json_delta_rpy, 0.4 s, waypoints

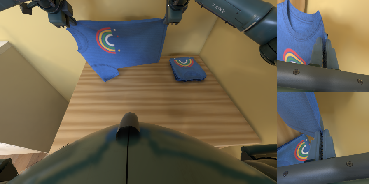R 665 -175 1091, 73 1 -68, 68 -1 73, 3. L 669 255 1091, 74 -1 -67, 67 -1 74, 4. Base. Head -4 52. Camera 104 -5 1267, 61 -4 -79, -7 -100 0

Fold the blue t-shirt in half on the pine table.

{"right": {"position": {"x": 14.0, "y": 0.2, "z": 55.8}, "rotation": {"roll": -0.2, "pitch": -8.3, "yaw": 0.1}, "grip": 0.01}, "left": {"position": {"x": 13.1, "y": -0.4, "z": 56.0}, "rotation": {"roll": -0.3, "pitch": -8.2, "yaw": 0.2}, "grip": 0.01}, "head": {"pan": -0.9, "tilt": -0.5}}
